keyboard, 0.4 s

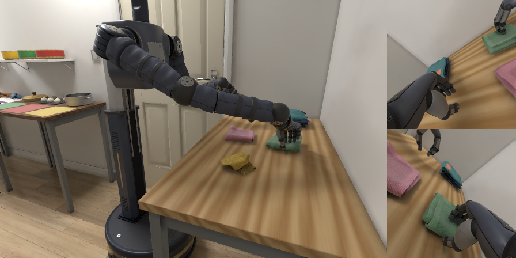R 366 344 803, 26 95 15, 52 -27 81, 40, tips 15 19 125, 21 74 126, 4 75 125, -12 75 122, -27 77 109. L 286 314 1124, 21 98 -4, -96 21 17, 23, tips 15 -28 124, 21 -66 125, 4 -66 125, -12 -67 121, -27 -69 109. Base. Camera 1172, -1 32 95, 100 2 0

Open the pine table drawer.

R> d2 f5 w1 x1
